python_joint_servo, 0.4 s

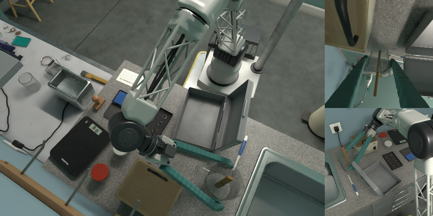R joints 13 22 95 48 85 59, 809 137 88, -5 78 -63, -100 -6 0, 119. Torso joints 191. Camera 975 13 933, -38 -20 -90, -40 92 -3
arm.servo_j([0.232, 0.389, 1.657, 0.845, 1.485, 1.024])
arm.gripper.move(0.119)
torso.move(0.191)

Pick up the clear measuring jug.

arm.servo_j([0.234, 0.328, 1.599, 0.827, 1.493, 0.986])
arm.gripper.move(0.104)
